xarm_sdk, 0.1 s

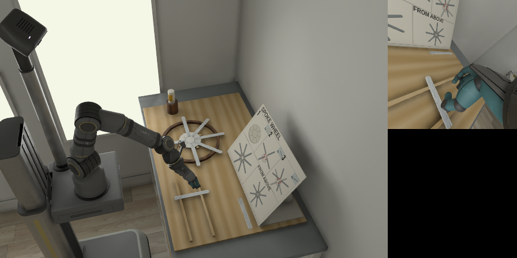R 462 -118 96, 15 9 -99, 49 -87 -1, 15, tips 14 20 90, 14 59 92, 5 37 62. Base. Camera 262 -1071 1330, 16 71 -69, 97 -23 -2
arm.set_servo_cartesian([462.4, -118.0, 96.2, -179.5, -9.9, 29.0])
arm.set_gripper_position(161)
arm.move_thumb(14.0, 20.0, 90.5)
arm.move_index(14.3, 59.1, 91.8)
arm.move_middle(5.4, 36.6, 62.3)
base.move(0.0, 0.0, 0.0)

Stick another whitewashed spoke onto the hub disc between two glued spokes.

arm.set_servo_cartesian([462.9, -117.3, 71.1, -179.8, -11.5, 11.0])
arm.set_gripper_position(165)
arm.move_thumb(14.1, 20.1, 90.4)
arm.move_middle(5.4, 36.6, 62.4)
base.move(0.1, 0.0, 0.0)
